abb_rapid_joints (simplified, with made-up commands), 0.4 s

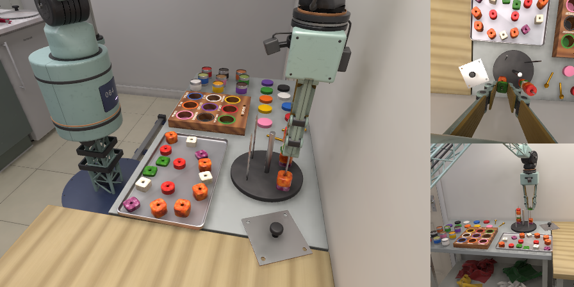R joints 30 50 73 0 58 -25, 850 -469 1015, 0 0 -100, 8 100 0, 31. Torso joints 153. Camera 768 -981 1365, -14 79 -59, 98 18 1
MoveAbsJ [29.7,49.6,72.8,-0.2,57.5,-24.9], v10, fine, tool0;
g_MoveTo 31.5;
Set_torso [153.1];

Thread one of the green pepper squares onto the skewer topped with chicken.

MoveAbsJ [29.7,52.9,74.8,-0.2,52.2,-24.8], v200, fine, tool0;
g_MoveTo 29.5;
